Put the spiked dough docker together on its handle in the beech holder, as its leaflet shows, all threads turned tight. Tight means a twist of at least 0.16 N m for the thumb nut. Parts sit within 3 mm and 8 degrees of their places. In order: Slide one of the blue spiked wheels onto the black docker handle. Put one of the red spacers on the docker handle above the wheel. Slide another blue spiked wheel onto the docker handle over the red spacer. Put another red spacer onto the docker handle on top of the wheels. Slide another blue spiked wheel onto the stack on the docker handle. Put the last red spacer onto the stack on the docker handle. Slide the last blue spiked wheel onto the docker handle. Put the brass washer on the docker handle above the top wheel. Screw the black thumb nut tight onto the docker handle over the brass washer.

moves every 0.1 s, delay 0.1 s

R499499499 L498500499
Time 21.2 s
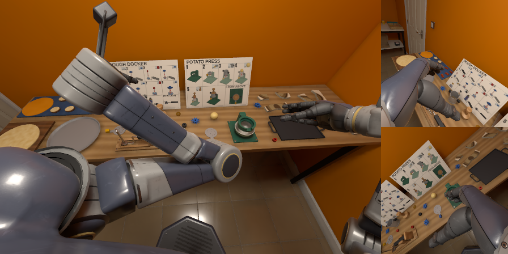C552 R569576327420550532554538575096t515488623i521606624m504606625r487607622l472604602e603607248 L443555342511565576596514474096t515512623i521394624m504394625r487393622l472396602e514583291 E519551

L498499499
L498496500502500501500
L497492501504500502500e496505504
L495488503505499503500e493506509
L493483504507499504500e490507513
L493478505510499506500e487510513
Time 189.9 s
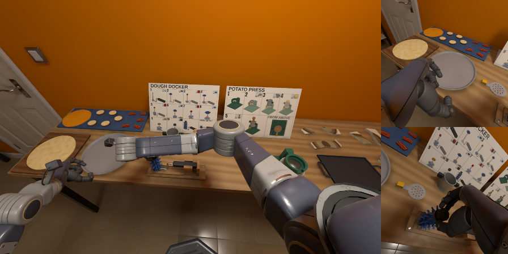C546 R455637340500600500508500600033t515523624i524571625m506571625r490542557l478541552e530582322 L398629318540579546575501434030t516484607i516423607m506456574r490460566l478461560e394605199 E488546

R502499499500456500500r500499504l500499503e542493509
R502500499500451500500r500498506l501499506
R501499499500450501500e545492504
R501499499500453501500r500500503l501499504
R501499499500457500500r500500502l500500502e528485502
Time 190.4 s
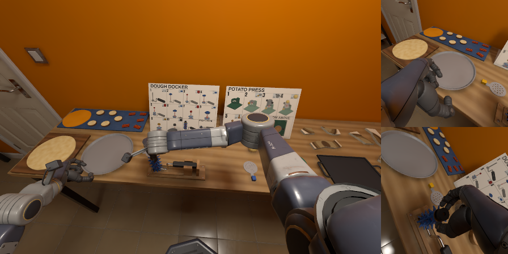C546 R455637340501600500427500568035t515522624i524572625m506572625r490541564l479539559e552578325 L398629318540579546575501434030t516484607i516423607m506456574r490460566l478461560e394605199 E488546

R501499499499461500500r500500502l500500501e518479503
R501498500499465501500
R500498500500467501500
R500498500500467501500
R501499500500467501500
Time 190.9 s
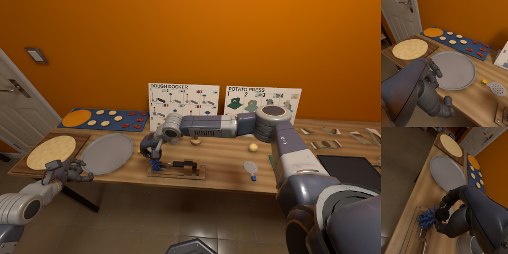C546 R455636340500600500400500508035t515522624i524572625m506572625r490541566l479539559e557574326 L398629318540579546575501434030t516484607i516423607m506456574r490460566l478461560e394605199 E488546

R501499499500466501500
R501500499500463500500
R501500499500458500500e469506500
R500499499500456500500
R500499499500461500500
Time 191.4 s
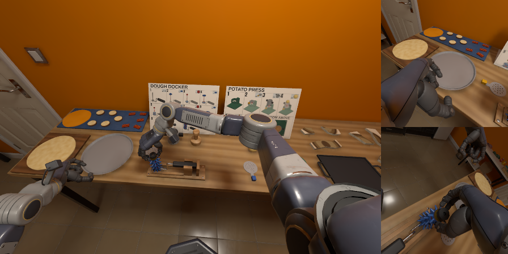C546 R455637340500600500421500438035t515522624i524572625m506572625r490541566l479539559e544579325 L398629318540579546575501434030t516484607i516423607m506456574r490460566l478461560e394605199 E488546

R501499499501468500500
R502499500501475500500
R502499500500482500500
R502499499500491500500
hold
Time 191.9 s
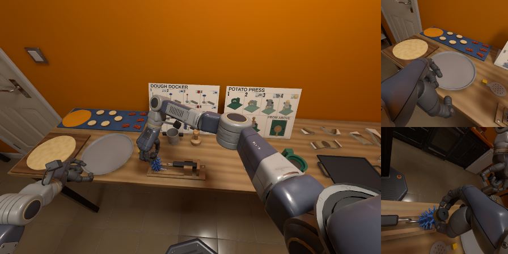C546 R455637340499600500447499415035t515522624i524572625m506572625r490541566l479539559e530578323 L398629318540579546575501434030t516484607i516423607m506456574r490460566l478461560e394605199 E488546

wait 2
Rt500501500i499499500m500499500
Rt500505500i499495500m500495500
hold
R502500499500501500500t500505500i500495500m500495500
Rt500501500i500499500m500499500
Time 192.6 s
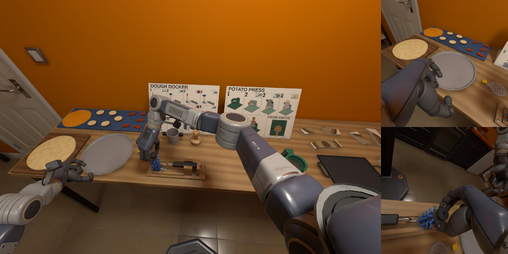C546 R455636340500600500447500415027t515526624i523568625m506567625r490541566l479539559e530578323 L398629318540579546575501434030t516484607i516423607m506456574r490460566l478461560e394605199 E488546

R502499499500502500500t502516495i499492497m500493497r500500499l500500499
R501499499500505500500t504531488i498484495m499485494r500500497l500500497e504498502
R501500499500518500500t505537483i498481493m499482492l501500497e522501504
R502499500501532500500r500500497
R503499499500542500500t504534485i497481494r500500497l501501498
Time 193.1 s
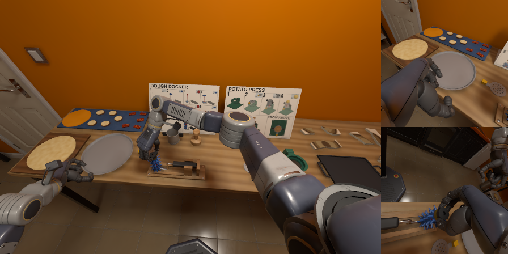C546 R455637340500600500430500428020t515530623i524565625m506565624r490540563l479539557e540578325 L398629318540579546575501434030t516484607i516423607m506456574r490460566l478461560e395605199 E488546

R502499499500547501500t503529488i497483495m500485494l501501498e546502500
R501499499500544501500t503525491i497486496m500488495r500500497l500500498
R501499499500538501500t503520494i498489497m500490497l500500498
R501500499501534500500t503515496i498492498m500493498r500501497l500500498e514481503
R501500499500534500500t503510497i499494498m500495498l500501498e508487502
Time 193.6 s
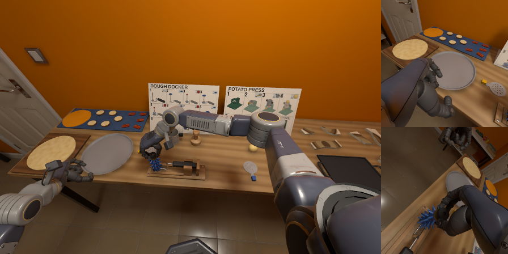C546 R455637341500600501400500505021t514529624i524565625m506565625r490541559l479540553e556574326 L398629318540579546575501434030t516484607i516423607m506456574r490460566l478461560e394605199 E488546

R501500498500535500500t503507498i499496499m500497499r500501498l500501498e504511497
R501499499500529501500t503505499i499497499r500501499e500524494
R501499500500515501500t503510498i499495499m500496499
Rt503517495i498491497m500493497
Rt503521494i498489497m500491497r499501499
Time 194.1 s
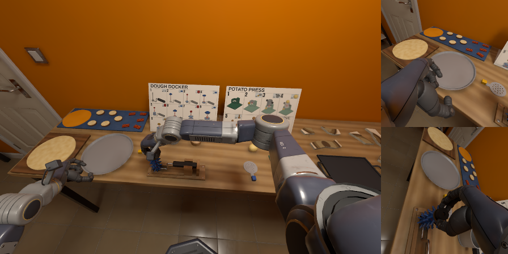C546 R455637341499600500410499543022t515528624i524566625m506565625r490542557l478541551e558580324 L398629318540579546575501434030t516484607i516423607m506456574r490460566l478461560e394605199 E488546

Rt503520494l500501500
Rt504530489i498484495m500486494r500501500
Rt506540480i497478491m500480490
R501500499500504500500t506541479
R501500499500511500500t506541479i496477491m498479490r500500499
R501499498500516500500m497479490
R501499499500518500500
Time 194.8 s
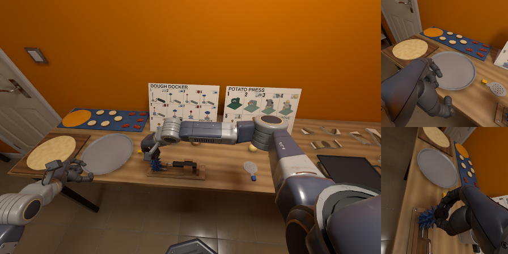C546 R455637340500600500415499552018t514531624i526564625m504563625r490543556l478542551e556581324 L398629318540579546575501434030t516484607i516423607m506456574r490460566l478461560e394605199 E488546

R501499500500519500500e490501501
R501499500500519500500
R501499499500518500500
R501499499500518500500
R501499499500518500500t508540479i493477490
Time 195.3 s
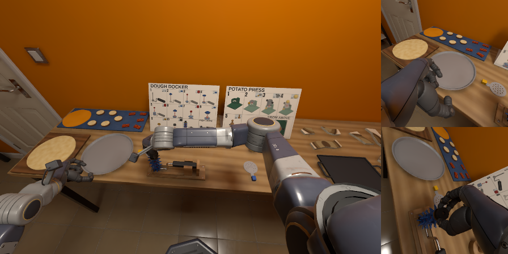C546 R455637340499600500438500579018t514531624i527564625m505563625r490543556l478542551e551583324 L398629318540579546575501434030t516484607i516423607m506456574r490460566l478461560e394605199 E488546

R501499499500518500500
R501499499500518500500e483501500
R501499499500518499500
R502499499500518499500t512541479
R502499498500519500500
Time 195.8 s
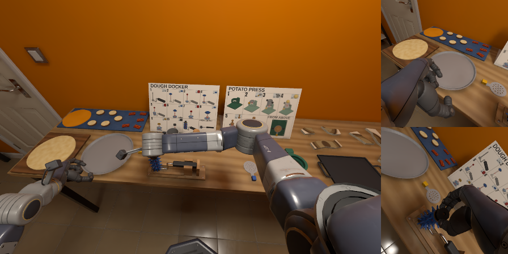C546 R455636341500600500469500595019t510530623i522564625m505564625r490543556l478542551e542585323 L398629318540579546575501434030t516484607i516423607m506456574r490460566l478461560e394605199 E488546

R502499499500517500500
R502499499500514500500
R502499499500512500500t515541479i498477491e487497499
R502499499500511500500
R502499499500511500500
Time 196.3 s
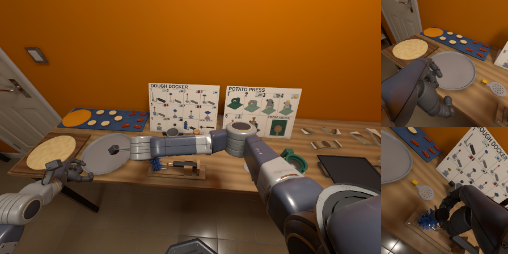C546 R455637340499600500495500600018t509531623i523564625m506564625r490543556l478542551e535585322 L398629318540579546575501434030t516484607i516423607m506456574r490460566l478461560e394605199 E488546

R502499499500511500500t517541479
R502499499500509499500
R502499499500505499500
R502499499500502500500t518541478i496477490
hold
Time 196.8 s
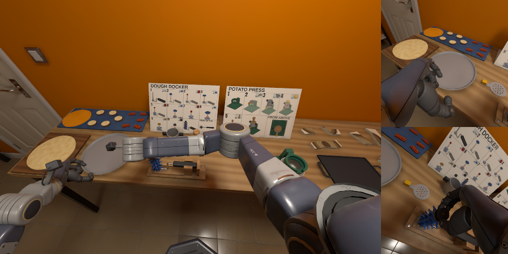C546 R455637340500600500509500600018t509531623i524563625m506564625r490543556l478542551e532586321 L398629318540579546575501434030t516484607i516423607m506456574r490460566l478461560e395605199 E488546

hold
Rt512525491i498487496m500488495
Rt501502500i500499500m500499500
Rt500499500i500501500m500501500
Rt500498500i500503500m499502500
Rt501497500i500503500m500503500
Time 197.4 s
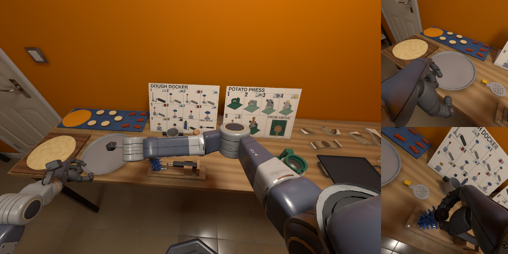C546 R455637341500600500509500600023t508528624i524566625m506566625r490543556l478542551e532586321 L398629318540579546575501434030t516484607i516423607m506456574r490460566l478461560e394605199 E488546

Rt502492500i500507500m500507500r500499502l500499501
Rt504490500i500509500m500508500r500499504l501498503
Rt504493500i500506500l501498506
Rt504497501r500499506l500499504
Rr500500504
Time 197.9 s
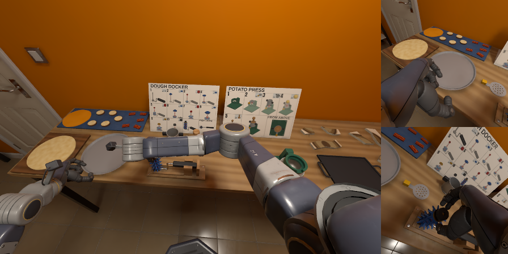C546 R455637341500600500510500600042t514518624i524575625m506575625r490541562l478540556e531586321 L398629318540579546575501434030t516484607i516423607m506456574r490460566l478461560e394605199 E488546

R501496499t502501500l500500502
R501490499t501501500r500500502
R502481500500500501500
R503470502500499503500l501500501
R506463505501499506500r500499501e514487507
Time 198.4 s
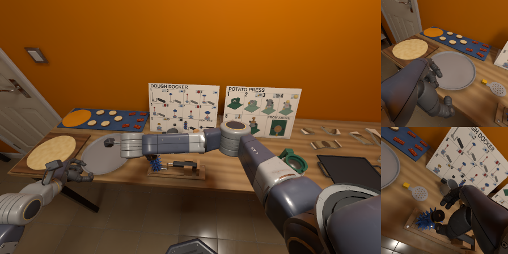C546 R456626341496600501509500600041t515519624i524575625m506575625r490541565l479540558e533583322 L398629318540579546575501434030t516484607i516423607m506456574r490460566l478461560e394605199 E488546

R509461509501498512500l500500501e526488508
R512465514501496516500r500499501l500499501
R515473519501496517500
R517483524501496517500
R517492527500496517500
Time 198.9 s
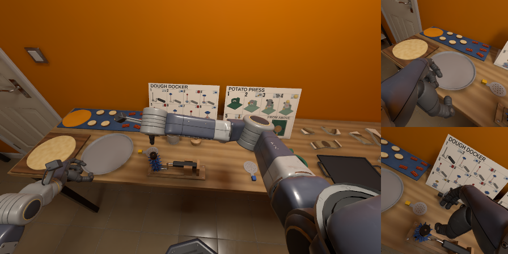C546 R461611352467594501502500600041t515519624i524575625m506575625r490540566l479539560e552583324 L398629318540579546575501434030t516484607i516423607m506456574r490460566l478461560e394605199 E488546

R518500528500497517500
R518508528500497517500e538523482
R517515527501497516500
R516521523501497514500
R512523517500498511500
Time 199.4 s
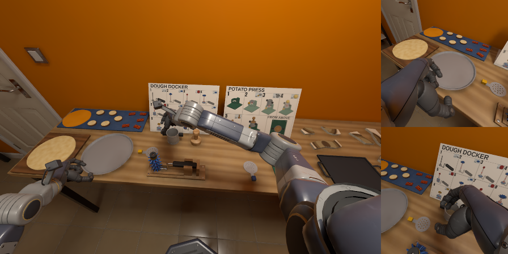C546 R468617366443582498496500600041t515519624i524575625m506575625r490540566l479539560e570596314 L398629318540579546575501434030t516484607i516423607m506456574r490460566l478461560e394605199 E488546

R508521512500499506500
R505514507500499503500
R502506502
hold
hold
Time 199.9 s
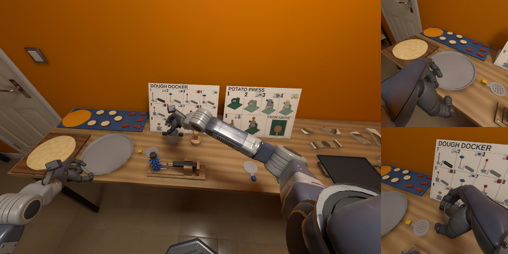C546 R470624369438578497495500600041t515519624i524575625m506575625r490540566l479539560e573600310 L398629318540579546575501434030t516484607i516423607m506456574r490460566l478461560e394605199 E488546

hold
hold
hold
hold
hold
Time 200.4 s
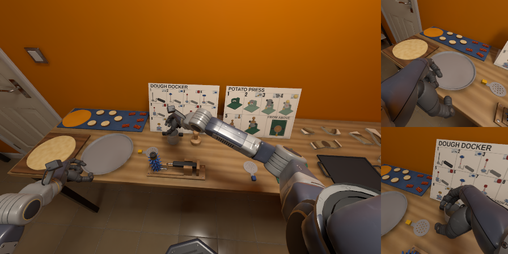C546 R470623369438579497495500600041t515519624i524575625m506575625r490540566l479539560e573600310 L398629318540579546575501434030t516484607i516423607m506456574r490460566l478461560e394605199 E488546

hold
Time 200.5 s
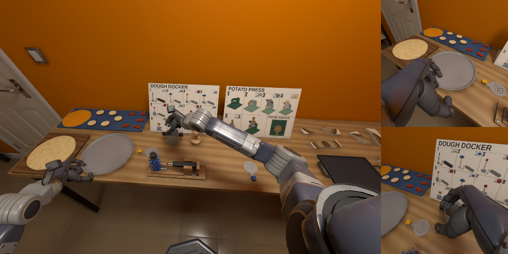C546 R470623369438579497495500600041t515519624i524575625m506575625r490540566l479539560e573600310 L398629318540579546575501434030t516484607i516423607m506456574r490460566l478461560e394605199 E488546

hold
hold
R501499499
hold
hold
hold
hold
hold
hold
hold
hold
hold
R501499499
done
